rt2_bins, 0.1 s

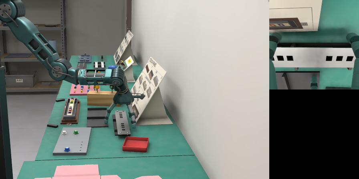R 563 156 26, 0 0 -100, -10 -99 0, 148, tips 0 -85 152, 73 42 152, -72 42 152. Base. Camera 1130 -1435 638, -30 92 -26, 95 31 1

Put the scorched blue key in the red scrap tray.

0 128 128 135 128 128 128 28 128 131 128 125 126 128 131 126 128 128 128 128
